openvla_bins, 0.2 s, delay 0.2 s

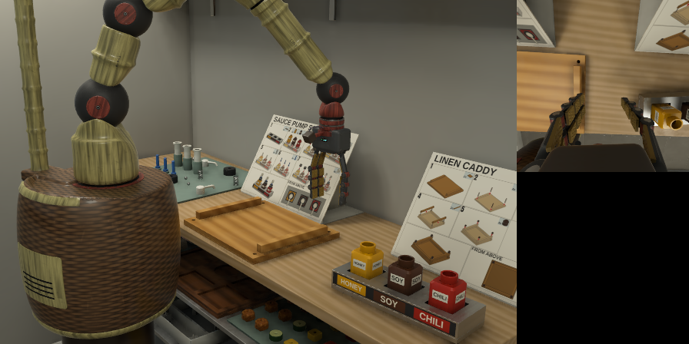R 187 58 1576, 0 96 27, 67 20 -71, 76. Base. Camera 664, 0 -96 -28

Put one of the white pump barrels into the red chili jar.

109 118 160 128 128 128 147 128 128 128
